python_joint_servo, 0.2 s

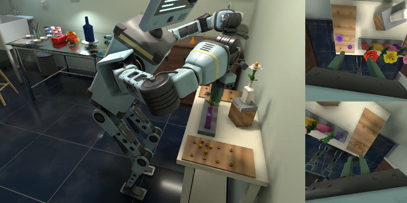R joints 139 50 -85 109 108 -105 22, 457 -242 1049, 0 -1 -100, 65 -76 0, 20. L joints 138 40 -84 104 -72 103 -124, 475 181 1056, 1 0 -100, -18 -98 0, 67. Torso joints 364. Base. Camera 429 -973 1479, -25 80 -55, 95 31 1
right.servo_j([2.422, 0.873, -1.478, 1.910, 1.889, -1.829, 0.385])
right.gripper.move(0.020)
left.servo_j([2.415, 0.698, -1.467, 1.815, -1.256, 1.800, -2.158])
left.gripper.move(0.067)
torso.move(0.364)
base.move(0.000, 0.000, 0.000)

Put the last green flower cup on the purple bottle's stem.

right.servo_j([2.437, 0.738, -1.474, 1.889, 1.913, -1.810, 0.500])
right.gripper.move(0.015)
left.servo_j([2.372, 0.811, -1.485, 1.852, -1.309, 1.784, -2.151])
